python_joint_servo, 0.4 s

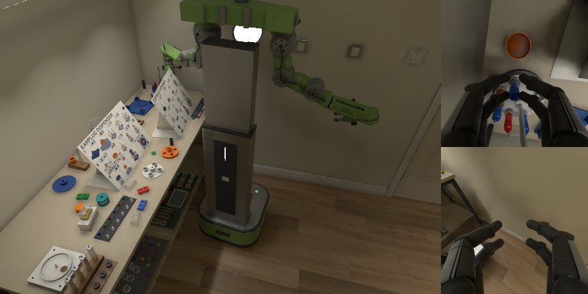R joints 88 8 52 19 106 -146 28, 264 -546 155, 67 51 -54, 60 -80 0, 40, tips 18 -28 147, 18 28 146, -18 28 146, -18 -28 147. L joints 57 18 41 29 34 -107 -3, 364 633 95, 0 0 -100, -94 -35 0, 13, tips 18 14 147, 18 -15 147, -18 -16 147, -18 16 147. Torso joints 822. Base. Camera -1349 -456 1150, 71 29 -64, 37 -93 -1
right.servo_j([1.540, 0.131, 0.901, 0.338, 1.857, -2.549, 0.486])
right.gripper.move(0.040)
right.move_thumb(0.018, -0.028, 0.147)
right.move_index(0.018, 0.028, 0.146)
right.move_middle(-0.018, 0.028, 0.146)
right.move_ring(-0.018, -0.028, 0.147)
left.servo_j([0.995, 0.318, 0.709, 0.512, 0.595, -1.864, -0.050])
left.gripper.move(0.013)
left.move_thumb(0.018, 0.014, 0.147)
left.move_index(0.018, -0.015, 0.147)
left.move_middle(-0.018, -0.016, 0.147)
left.move_ring(-0.018, 0.016, 0.147)
torso.move(0.822)
base.move(0.000, 0.000, 0.000)

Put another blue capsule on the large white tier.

right.move_index(0.018, 0.029, 0.146)
right.move_ring(-0.018, -0.028, 0.146)
left.servo_j([0.992, 0.367, 0.650, 0.488, 0.573, -1.818, -0.077])
left.gripper.move(0.000)
left.move_thumb(0.018, 0.005, 0.147)
left.move_index(0.018, -0.006, 0.147)
left.move_middle(-0.018, -0.014, 0.147)
left.move_ring(-0.018, 0.015, 0.147)
